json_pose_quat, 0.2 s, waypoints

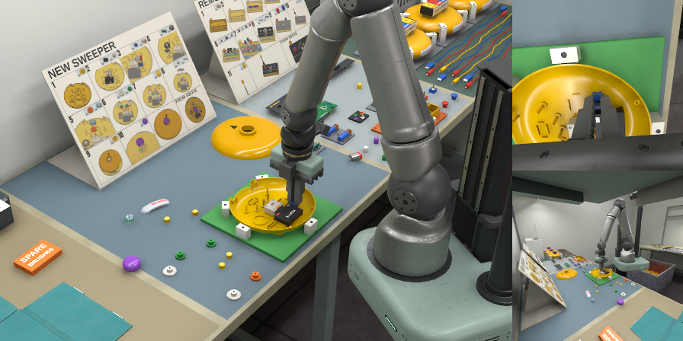R 155 -291 39, 0 -1 -100, -52 86 -1, 7. Base. Camera 764 989 1112, -30 -76 -58, -93 37 0
{"arm": {"position": [0.155, -0.291, 0.039], "rotation": [0.000, -0.268, 0.963, -0.004], "gripper": 0.007}, "base": [0.000, 0.000, 0.000]}

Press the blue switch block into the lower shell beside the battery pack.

{"arm": {"position": [0.136, -0.302, 0.064], "rotation": [-0.002, -0.272, 0.962, 0.000], "gripper": 0.039}}
